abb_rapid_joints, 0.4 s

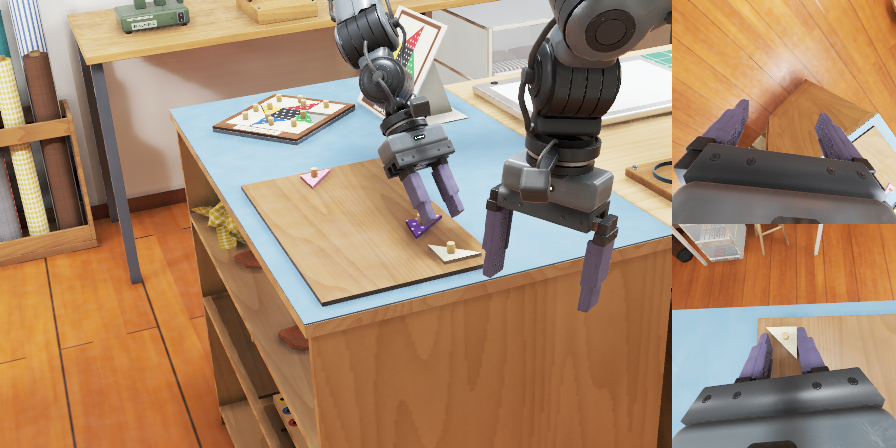R joints 63 20 -124 89 -12 0 -130, 318 56 73, -11 65 -75, 99 17 0, 36. L joints 16 73 -35 102 -67 -21 -42, 388 455 179, 13 -2 -99, 55 -83 9, 94. Torso joints 666. Base. Camera 815 1188 653, -26 -86 -43, -95 32 -7
T_ROB_R: MoveAbsJ [62.7,19.8,-124.3,89.2,-11.9,0.1,-130.0], vmax, fine, tool0;
T_ROB_R: g_MoveTo 36.5;
T_ROB_L: MoveAbsJ [15.5,72.6,-35.4,101.8,-66.7,-20.9,-42.0], vmax, fine, tool0;
T_ROB_L: g_MoveTo 94.0;
Set_torso [665.5];
Set_base [0.0,0.0,0.0];

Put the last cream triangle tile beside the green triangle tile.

T_ROB_R: MoveAbsJ [58.9,15.6,-124.3,82.4,-10.7,1.2,-130.8], vmax, fine, tool0;
Set_base [-0.1,-0.1,0.0];
